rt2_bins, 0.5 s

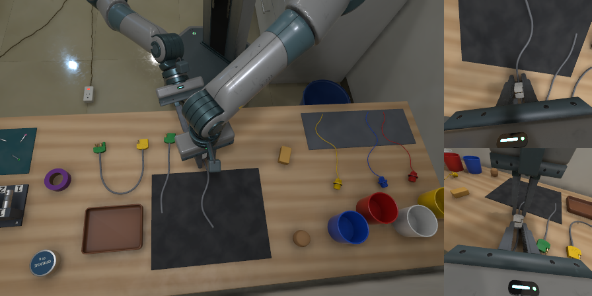R 607 447 818, 40 75 -53, 88 -48 0, 21. L 639 507 815, 2 3 -100, 88 -47 1, 21. Camera 820 653 1513, -33 -18 -93, -64 76 8

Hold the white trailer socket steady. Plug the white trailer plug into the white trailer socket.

0 129 131 128 128 128 128 213 127 126 128 128 128 128 214
